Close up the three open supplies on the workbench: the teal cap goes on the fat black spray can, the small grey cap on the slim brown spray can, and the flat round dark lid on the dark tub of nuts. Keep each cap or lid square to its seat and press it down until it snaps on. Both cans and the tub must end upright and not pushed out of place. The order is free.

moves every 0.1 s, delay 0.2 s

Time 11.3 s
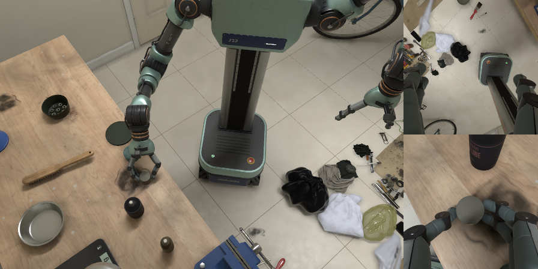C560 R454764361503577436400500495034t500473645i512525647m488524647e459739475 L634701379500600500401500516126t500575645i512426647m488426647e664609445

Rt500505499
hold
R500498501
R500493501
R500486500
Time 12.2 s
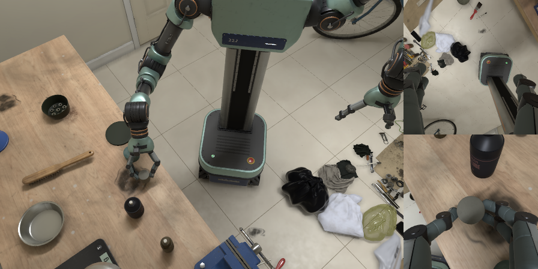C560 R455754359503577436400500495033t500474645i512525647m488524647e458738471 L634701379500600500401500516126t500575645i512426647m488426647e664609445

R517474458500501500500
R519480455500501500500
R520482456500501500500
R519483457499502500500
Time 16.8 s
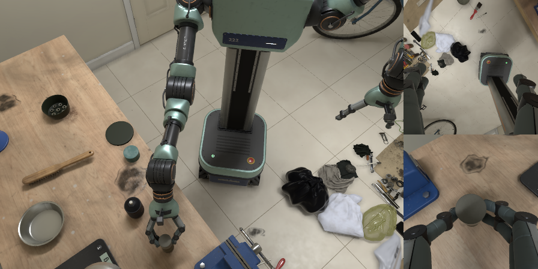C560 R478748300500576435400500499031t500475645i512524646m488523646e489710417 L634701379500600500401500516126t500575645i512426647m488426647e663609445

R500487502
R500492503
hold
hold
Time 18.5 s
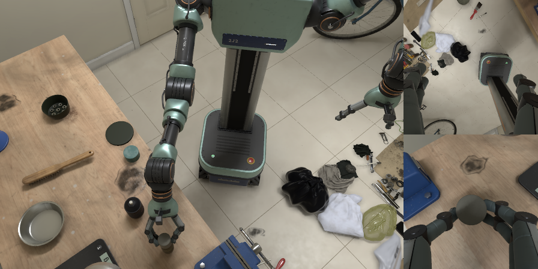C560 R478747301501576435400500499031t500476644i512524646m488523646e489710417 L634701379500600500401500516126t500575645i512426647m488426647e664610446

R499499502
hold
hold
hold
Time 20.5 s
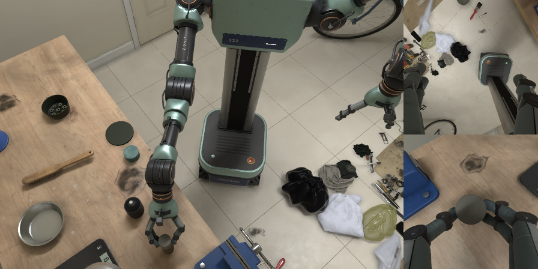C560 R478748300501576435400500499034t500474645i512525647m488524646e489710417 L634701379500600500401500516126t500575645i512426647m488426647e664610446

Rt500492500i500508500m500509500
R500498502t500490500i500509500m500509500
Rt500492500i500507500
Rt500496500m500504500
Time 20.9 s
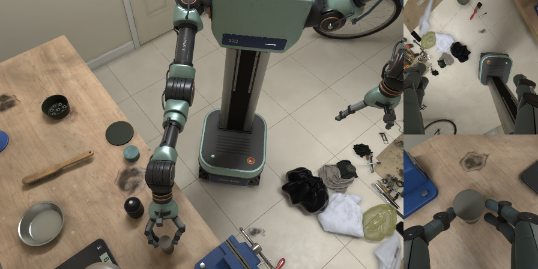C560 R477749300501576436400500499048t500467645i512532647m488531646e489710417 L634701379500600500401500516126t500575645i512426647m488426647e664610446

Ri500501500
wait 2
R499497501 L500497502
R499493502e499493498 L500494502e498495498
R499488502e500487499 L499489501e498489498
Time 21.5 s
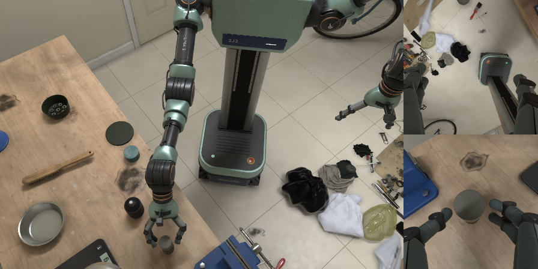C560 R478749300501576435400500499055t500463645i512535647m488535646e489710417 L634701379500600500401500516126t500575645i512426647m488426647e664610446

R500483502e500481499 L499483501e497483497
R500479502e500477498 L499478502e497479498
R500474502e500475498 L500474502e497476499
R499472502e500475498 L500472502e497476500
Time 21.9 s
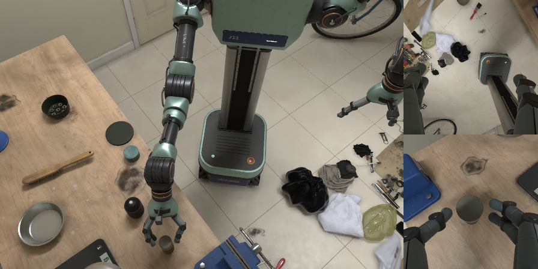C560 R478742300501576436400500499055t500463645i512535647m488535646e489704417 L634694379500600500401500516126t500575645i512426647m488426647e664603446

R499474501e500475498 L500475501e497477499
R499478501e500477498 L500478502e497478498
R500481502e500478499 L499481502e498479497
R500479502e500477499 L499479501e498478497
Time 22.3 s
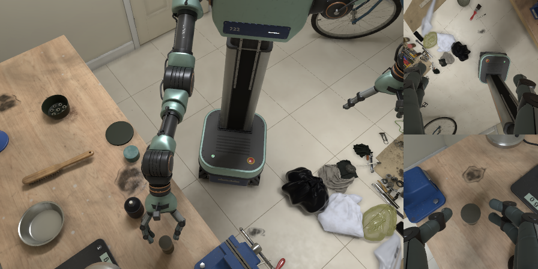C560 R478732300501576435400500499055t500463645i512535647m488535646e489695417 L634684379500600500401500515126t500575645i512426647m488426647e663594447

R500478502e500476499 L500478501e498478497
R499476502e500475498 L500477502e498477498
R499477502e500475498 L500477502e498477498
R499477502e500476498 L499477502e498478498
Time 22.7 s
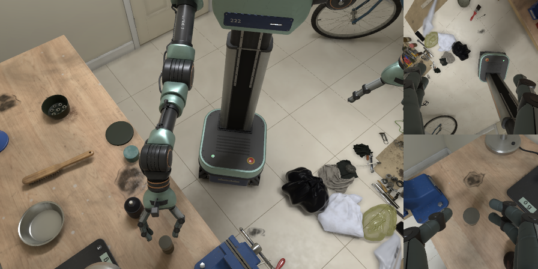C560 R478723300501576435400500499055t500463645i512535647m488535646e489686417 L634675379500600500401500516126t500575645i512426647m488426647e663584447

R500477501e500476498 L499478502e497478498
R500478501e500477498 L500478502e498479498
R500479502e500477499 L500479501e498479497
R499478502e500477499 L500478501e498478497
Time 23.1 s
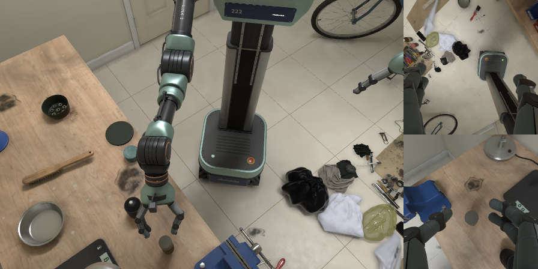C560 R478713300501576435400500499055t500463645i512535647m488535646e489676417 L634666379500600500401500516126t500575645i512426647m488426647e663575447

R499478502e500476499 L499478502e498478497
R499479502e500476498 L499479502e498478497
R500478502e500476498 L499478502e498478497
R500480502e500476499 L500480502e498479497
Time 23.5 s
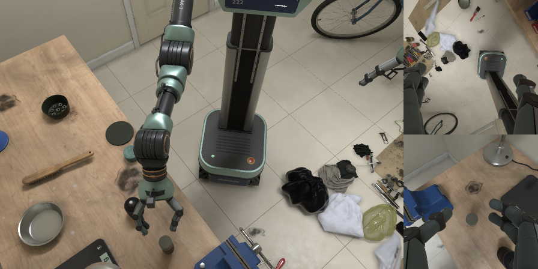C560 R478705300501576435400500499055t500463645i512535647m488535646e489667417 L634657379500600500401500516126t500575645i512426647m488426647e663566447

R500484502e500477499 L500484502e500480495
R499490502e500483499 L500490502e499486495
hold
hold
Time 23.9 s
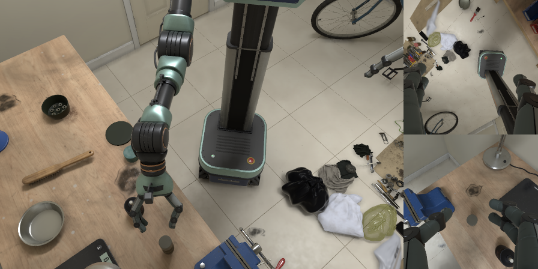C560 R478698300501576435400500499055t500463645i512535647m488535646e489659417 L634650379500600500401500516126t500575645i512426647m488426647e664559446

L499498501
hold
R500497502
R499498503t500496501i500504500m500505501
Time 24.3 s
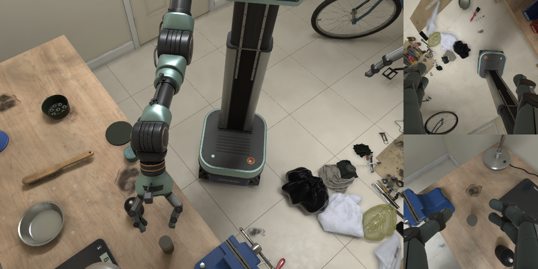C560 R478698300501576436400500499055t500463645i512535647m488535646e489659417 L634650379500600500401500516126t500575645i512426647m488426647e664558446

R498501508t500489501i500512500m500512501
R494505514m500511500
R489512525501499500500t500492500
R484516534501498500500
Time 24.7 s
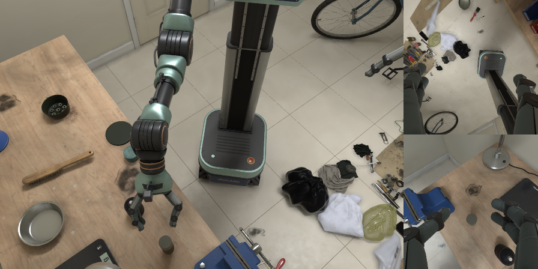C560 R477699303501576436400500499071t500455646i512544647m488544647e488663420 L634650379500600500401500516126t500575645i512426647m488426647e664558446

R480521542
R479523545501499500500m500501500
R478524546501498500500
R478523545501498500500
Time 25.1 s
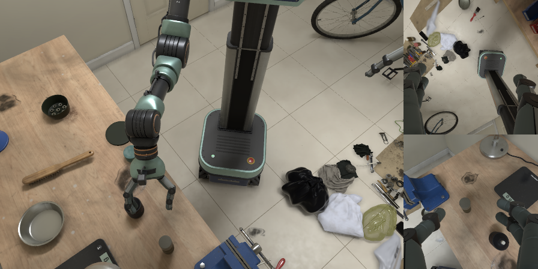C560 R469708319502577437400500497078t500452646i512547647m488547647e483678434 L634650379500600500401500516126t500575645i512426647m488426647e664559446

R479524546502498500500
R479523545
R479523545501499500500
R479524546501498500500
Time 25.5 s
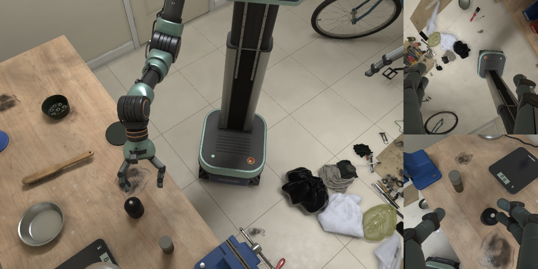C560 R461718339503579438400500494078t500452646i512547647m488547647e475688452 L634650379500600500401500516126t500575645i512426647m488426647e664558446

R479523545501498500500
R479523545502499500500
R479523545502499500500
R479523544501498500500
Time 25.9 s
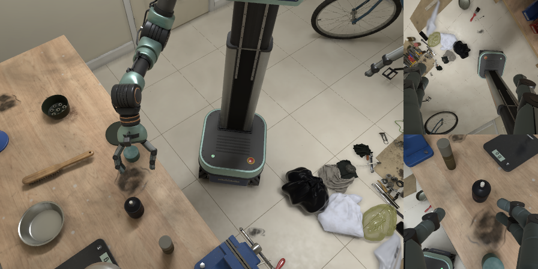C560 R452729358504580440400500492078t500452646i512547647m488547647e464691472 L634650379500600500401500516126t500575645i512426647m488426647e664558446

R480523544501498500500
R479524545
R481522543501499500500
R483519538501498500500
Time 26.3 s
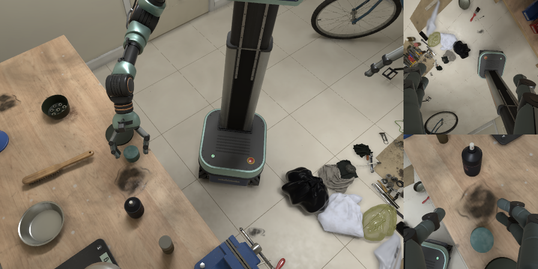C560 R444740377506581441401500490078t500452646i512547647m488547647e454686490 L634650379500600500401500516126t500575645i512426647m488426647e664558446

R487514528
R492508517
R497504508501500500500
hold
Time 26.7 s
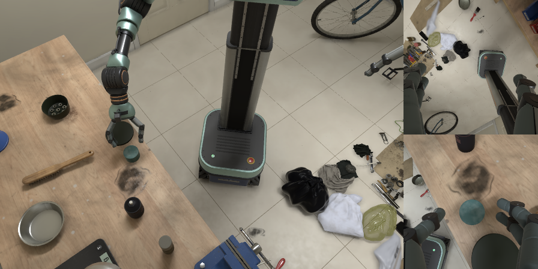C560 R438746390507581442401500488078t500452646i512547647m488547647e448680500 L634650379500600500401500516126t500575645i512426647m488426647e663558445

R501499501
hold
hold
hold
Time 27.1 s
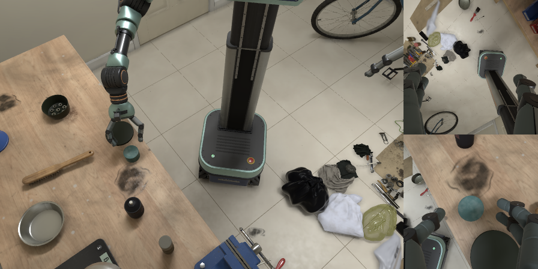C560 R438747390507582443401500488078t500452646i512547647m488547647e448680500 L634650379500600500401500516126t500575645i512426647m488426647e663558445

hold
R501499501
hold
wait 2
R501505499t500501500i500499500m500499500
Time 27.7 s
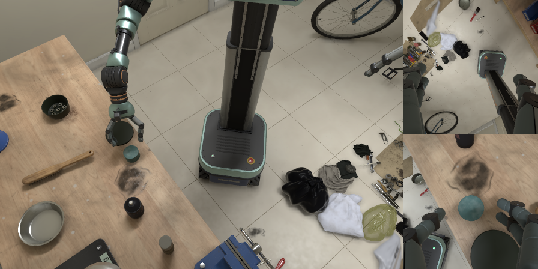C560 R438747390507582443401500488078t500452646i512547647m488547647e448680500 L634650379500600500401500516126t500575645i512426647m488426647e663558445

R501511496t500505500i500496500m500496500
R501518493t500501500i500499500m500499500
R502524492t500504500i500497500m500497500
R502527494t500501500
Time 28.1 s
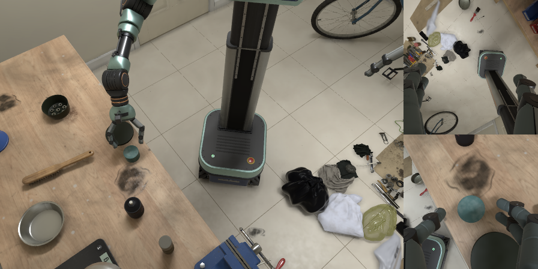C560 R438751388507582443401500488073t500455646i512545647m488545647e451684497 L634650379500600500401500516126t500575645i512426647m488426647e663558446

R501525498i500498500m500498500
R500519500t500499500i500499500m500499500
R500513501t500500499
R500507502
